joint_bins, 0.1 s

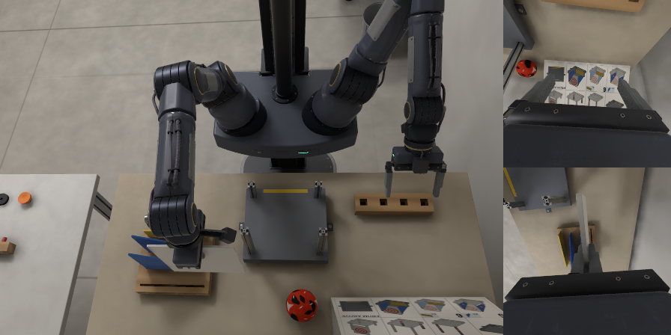R joints -21 42 -18 47 -8 95 96, 582 -177 1194, 0 0 -100, 100 0 0, 5. L joints -10 -11 -29 133 -29 19 -3, 379 334 1066, 58 0 -82, -1 100 0, 110. Torso joints 573. Base. Camera 821 32 2072, -45 -10 -89, -4 99 -9

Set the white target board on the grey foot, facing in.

120 129 129 124 128 134 135 0 128 128 128 128 128 128 128 255 128 128 128 128
